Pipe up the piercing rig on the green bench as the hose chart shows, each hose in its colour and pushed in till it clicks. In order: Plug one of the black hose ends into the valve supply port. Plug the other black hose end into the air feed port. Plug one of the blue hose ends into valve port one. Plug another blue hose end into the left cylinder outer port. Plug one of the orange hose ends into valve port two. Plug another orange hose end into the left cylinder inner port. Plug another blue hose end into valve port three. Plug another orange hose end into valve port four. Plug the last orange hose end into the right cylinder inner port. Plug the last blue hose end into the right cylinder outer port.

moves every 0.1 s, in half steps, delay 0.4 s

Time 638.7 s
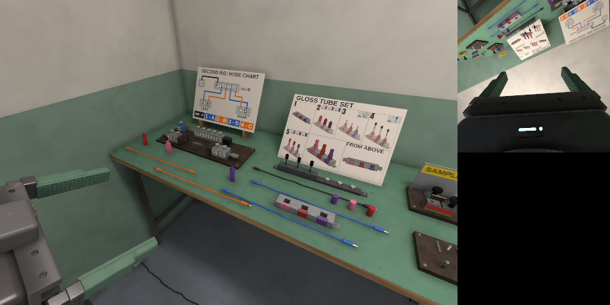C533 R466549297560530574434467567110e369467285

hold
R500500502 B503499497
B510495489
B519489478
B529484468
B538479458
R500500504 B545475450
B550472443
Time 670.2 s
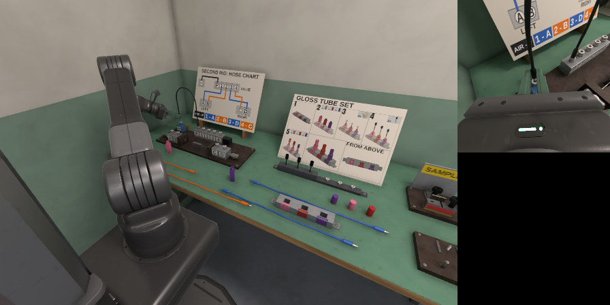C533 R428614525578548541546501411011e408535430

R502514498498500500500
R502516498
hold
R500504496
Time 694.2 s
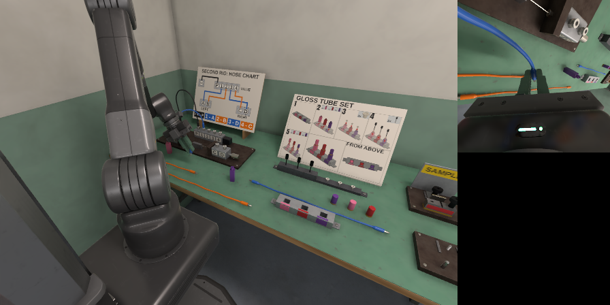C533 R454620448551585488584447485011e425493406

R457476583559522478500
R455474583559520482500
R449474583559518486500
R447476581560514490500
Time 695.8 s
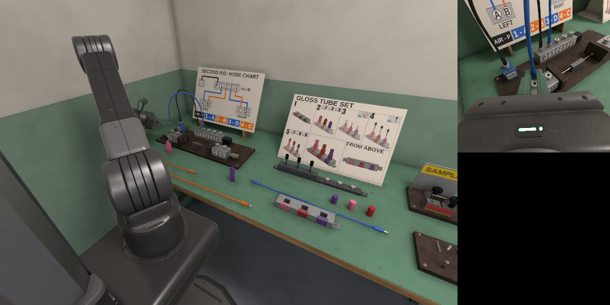C533 R423613498580543542546500411011e402520419

R500516498
R500510498
hold
hold
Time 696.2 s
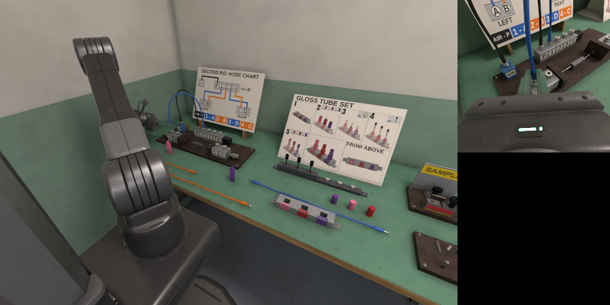C533 R423616498580544542546499411011e401522420

R502512498
R502520498
R502524498
R502526498
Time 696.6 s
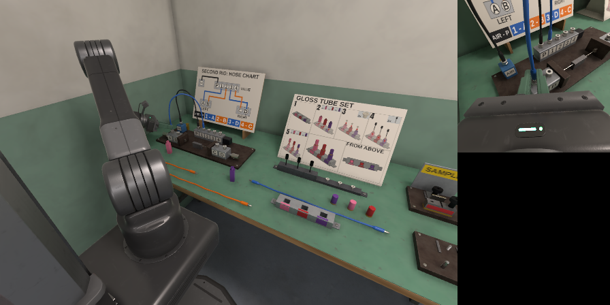C533 R423617498580543542546500411011e401523421

R502528498
R502524498
hold
R504522498
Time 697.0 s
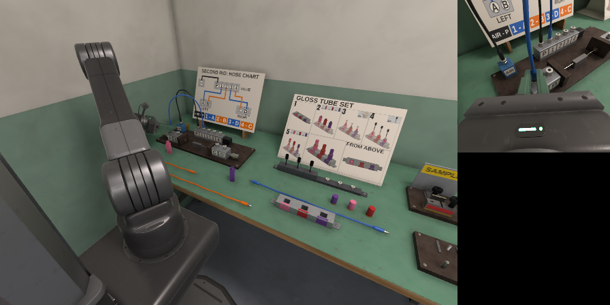C533 R423620498581542542546500411011e400525422

R502514498
R502506498
R502502498
R502498498
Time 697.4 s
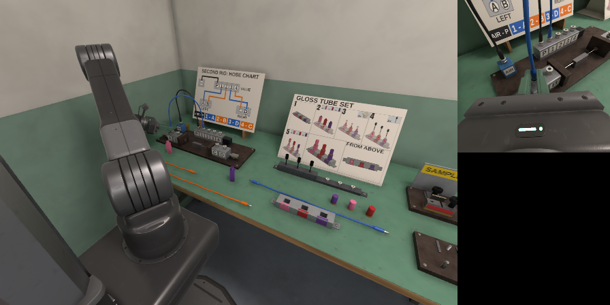C533 R423620498581541542546500411011e400526422

hold
hold
R500498496500500502511
hold
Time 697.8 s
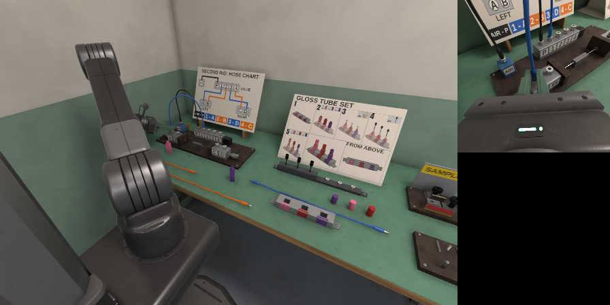C533 R423620498580543542546499411011e401525421

hold
hold
hold
hold
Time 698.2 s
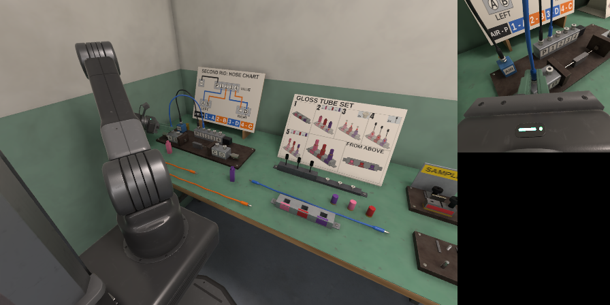C533 R423620498580544542546500411011e401524421

R496496496
R483492491
R475486478494498498500
R471480460484494497500
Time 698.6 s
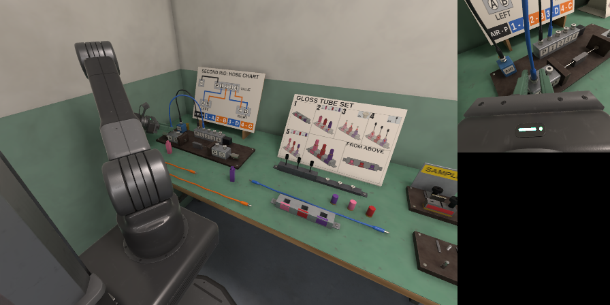C533 R423619498580544542546500411022e401524421

R489474447468490498500
R520472441450486497500
R542476439440480496500
R544482441436474498500
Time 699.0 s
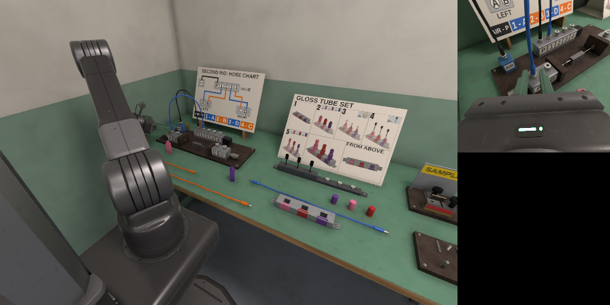C533 R418617494579546541548494413022e398521417

R536486442438472500500
R531490444438468504500
R525494446438466506500
R519498449440464508500
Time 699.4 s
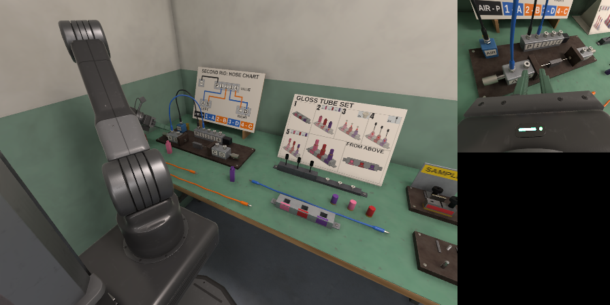C533 R425612481575558531560459431022e404507411

R515502449442462510500
R515504449443460512500
R515506449443460514500
R515508449445460513500
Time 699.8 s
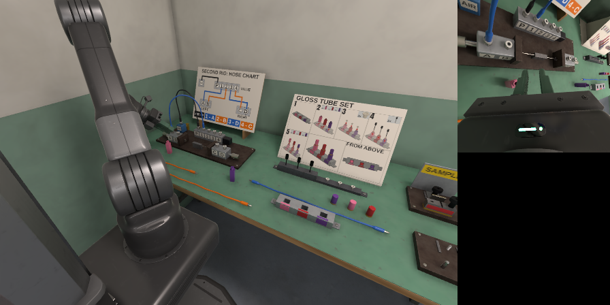C533 R430611470567572519574438473022e410498405

R515512447447458515500
R519514445447456517500
R526520440447456519500
R534530436451454521500
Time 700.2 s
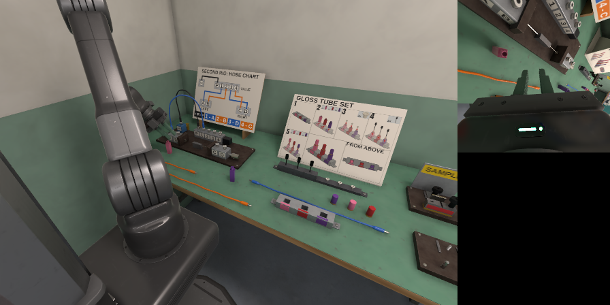C533 R433613459556583505580444523022e415493401

R538538436457454523500
R542542437465456524500
R537540446473466522500
R528528460483476515500
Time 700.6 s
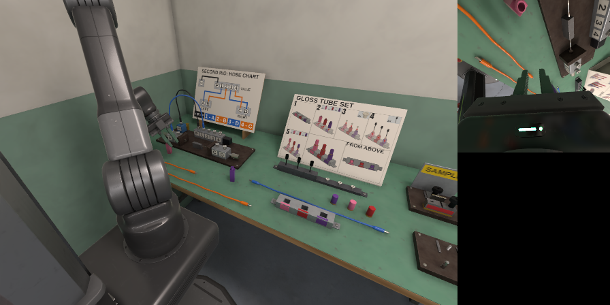C533 R439618446546588488570472566022e420491401

R517516477491486509500
R507506490496494504500
R502500496
hold
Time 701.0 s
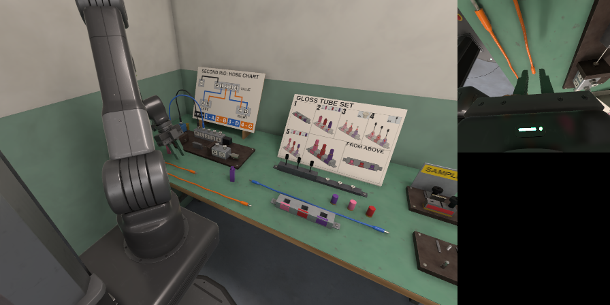C533 R446625436537591481554496584022e424491404

hold
R512506493
R521516487
R535526478
R542534473
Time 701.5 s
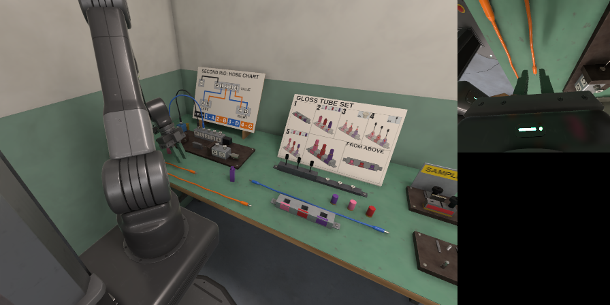C533 R448627434535591480550500586022e426491404

R537540478500500498500
R523540485
R512528493
R504516496
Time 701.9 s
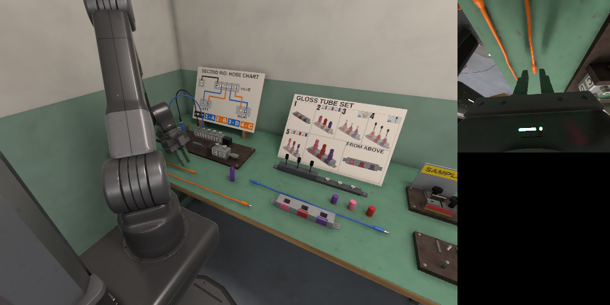C533 R454632430535591479550500586022e428494408

R500506498
R500502498
hold
R502498498500500500478
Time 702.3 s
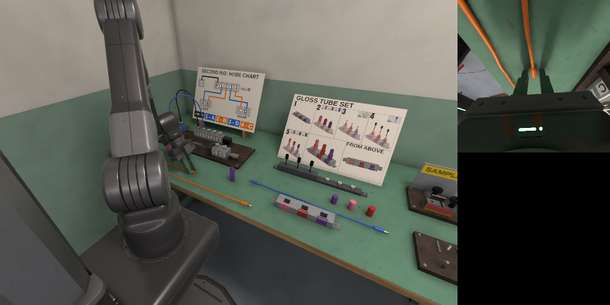C533 R458639429536591479550500586022e429499413

hold
hold
R500500498
hold
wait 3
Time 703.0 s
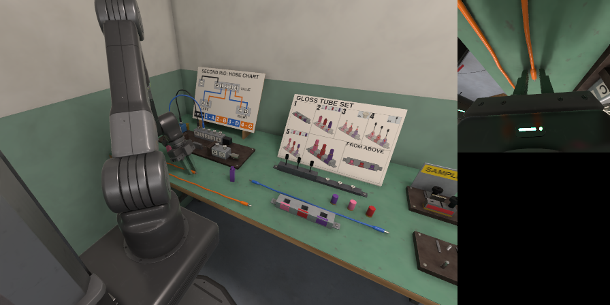C533 R458639429536591479550500586012e429499414

R500484498
R498464498500500502500
R500436498501500510500
R502410498501502518500
R506388494504502532500
R504376492509502544500
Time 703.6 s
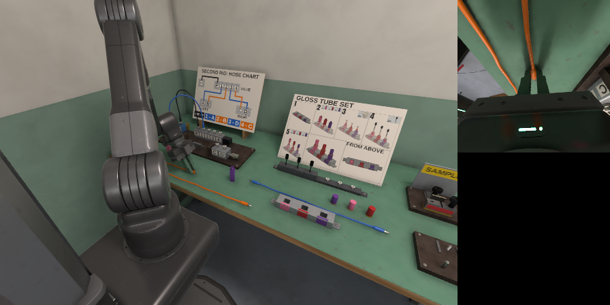C533 R457638429536591479550500586011e429498413

R496370502519496553500
R481370517528488558500
R463374542538482560500
R446382565546478557500
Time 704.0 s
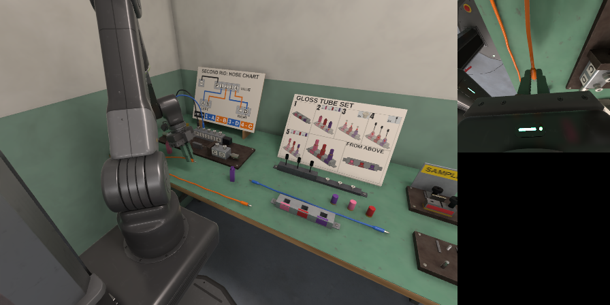C533 R458617428518596481550507586011e441478389

R435388578549478553500
R427392585551478549500
R421400587549480543500
R421414587544482537500
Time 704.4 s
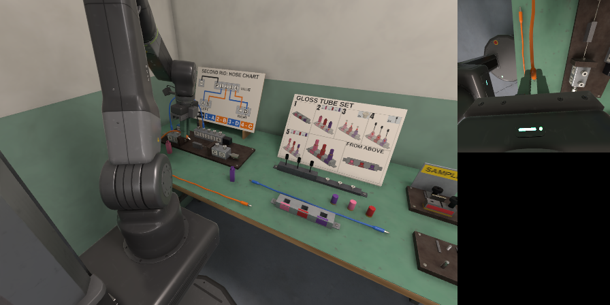C533 R452589434477597504538506592011e450468364

R446446596536486532500
R482478603526488526500
R532514596511492519500
R569538582499494514500
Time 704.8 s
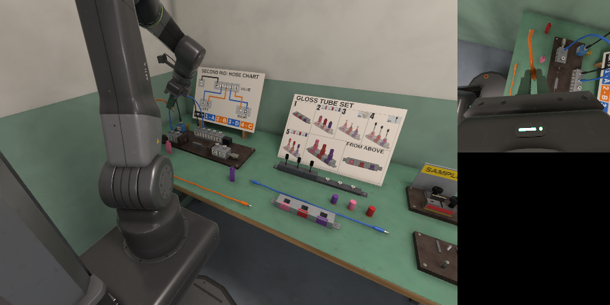C533 R438569450447580527526485596011e451467360

R584554567493496512500
R582560555491496513500
R575566547491496513500
R569570544489496515500
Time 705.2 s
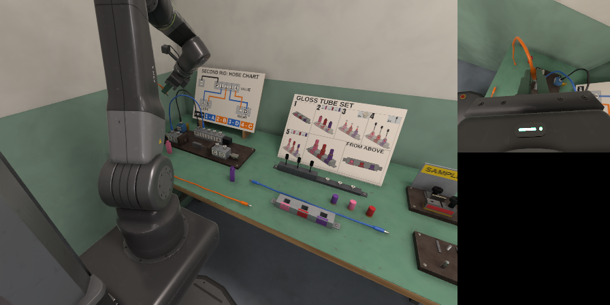C533 R435564473429562534521472594011e457475382

R563576540487496517500
R558580536487496517500
R554580535489498517500
R550578533489498517500
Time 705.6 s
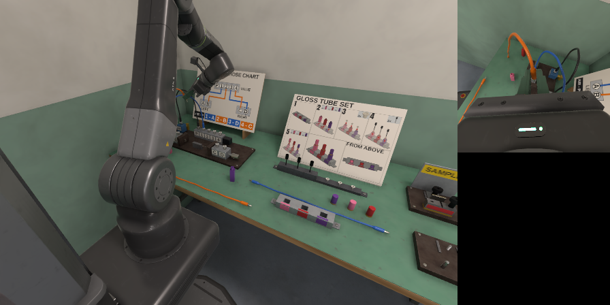C533 R452577485422557526519481596011e470489403

R546574527489498515500
R537570522491498513500
R521562513496498508500
R506552504
